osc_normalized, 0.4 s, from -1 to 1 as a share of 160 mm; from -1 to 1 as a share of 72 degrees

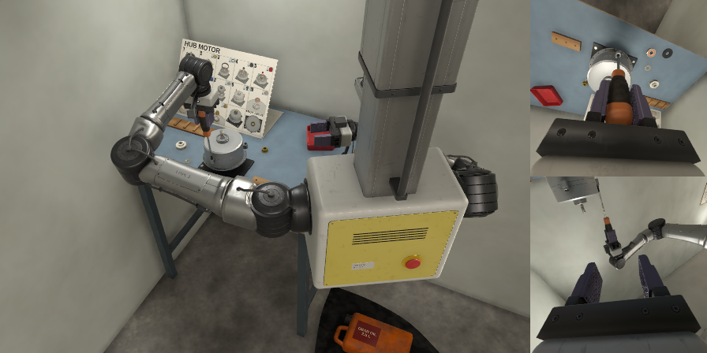R 452 63 1008, -3 100 0, -100 -3 0, 56. L 495 407 1067, 0 -1 -100, 38 93 -1, 29. Base. Camera -668 272 1922, 72 -3 -69, -8 -100 -4

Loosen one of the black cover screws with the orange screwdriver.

[0.000, 0.000, 0.000, 0.000, 0.000, 0.000, -0.19, 0.000, -0.017, 0.001, 0.002, 0.004, 0.695, 0.51, 0.000, 0.000, 0.000]
